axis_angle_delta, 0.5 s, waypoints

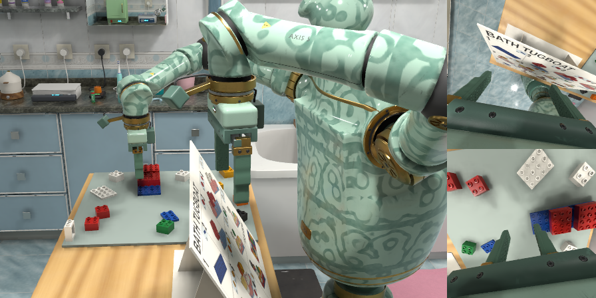R 511 -289 95, 0 0 -100, -5 -100 0, 46. L 405 295 314, -1 1 -100, 0 -100 -1, 110. Base. Camera 571 969 619, -21 -91 -35, -98 22 0

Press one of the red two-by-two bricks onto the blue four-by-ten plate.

right position: 4.7 4.6 -0.4; rotation: 0.00 -0.01 -1.00 33.4
left position: 0.0 0.0 0.0
base: 0.0 0.0 0.0
